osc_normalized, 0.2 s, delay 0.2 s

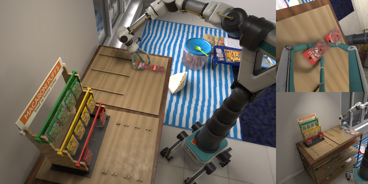R 200 -628 37, -40 41 -82, 34 90 28, 60, tips 0 -38 199, 30 17 199, -32 19 199. Base. Camera 844 189 1020, -37 -50 -79, -83 55 4

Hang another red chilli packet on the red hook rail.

[0.008, 0.015, 0.152, 0.000, 0.000, 0.000, 0.34, 0.000, 0.000, 0.000, 0.000, 0.000, 0.000, 0.000, 0.000, 0.000, 0.000, 0.000, 0.000]
